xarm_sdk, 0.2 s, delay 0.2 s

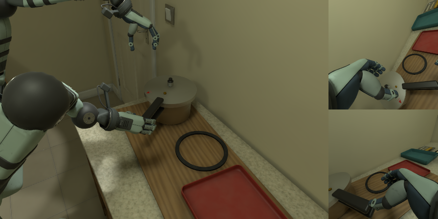R 508 -49 218, 58 58 -57, 65 -75 -10, 59, tips 13 4 104, 18 74 105, 3 75 105, -10 75 102. L 570 83 402, -1 -7 -100, -96 27 -1, 59, tips 13 -4 104, 18 -74 105, 3 -75 105, -10 -76 102. Base. Camera 324 -600 712, 33 71 -62, 90 -43 0
right.set_servo_cartesian([507.8, -48.6, 218.0, -170.1, -54.6, 32.9])
right.set_gripper_position(618)
right.move_thumb(12.8, 3.6, 104.5)
right.move_index(17.6, 74.4, 105.4)
right.move_middle(3.4, 75.0, 105.3)
right.move_ring(-10.4, 75.3, 102.2)
left.set_servo_cartesian([570.5, 82.6, 402.5, -179.3, -4.2, -105.9])
left.set_gripper_position(618)
left.move_thumb(12.8, -3.6, 104.5)
left.move_index(17.6, -74.4, 105.4)
left.move_middle(3.4, -75.3, 105.2)
left.move_ring(-10.5, -75.6, 102.1)
base.move(0.0, 0.0, 0.0)

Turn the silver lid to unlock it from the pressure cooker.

right.set_servo_cartesian([501.9, -29.3, 182.7, -170.0, -54.6, 32.8])
right.set_gripper_position(495)
right.move_thumb(12.8, 10.5, 104.6)
right.move_index(17.6, 68.2, 105.5)
right.move_middle(3.4, 67.9, 105.3)
right.move_ring(-10.4, 67.7, 102.2)
left.set_servo_cartesian([585.4, 78.4, 318.3, -177.2, -8.3, -122.7])
left.set_gripper_position(496)
left.move_thumb(12.8, -10.6, 104.6)
left.move_index(17.6, -68.2, 105.5)
left.move_middle(3.5, -68.1, 105.3)
left.move_ring(-10.4, -68.7, 102.2)
base.move(0.0, -0.1, 0.0)
